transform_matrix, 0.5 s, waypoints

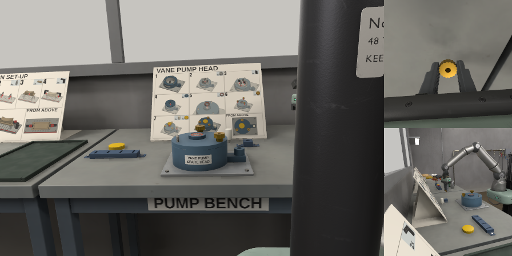R 607 -60 52, 0 0 -100, 36 -93 0, 27. Camera -237 225 272, 97 9 -22, 8 -100 -4
matrix: 0.933 0.359 0.000 0.607 0.359 -0.933 0.001 -0.060 0.001 -0.001 -1.000 0.052; gripper: 0.027

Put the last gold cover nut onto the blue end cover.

matrix: 0.793 0.609 -0.003 0.537 0.609 -0.793 -0.001 0.127 -0.003 -0.001 -1.000 0.100; gripper: 0.000
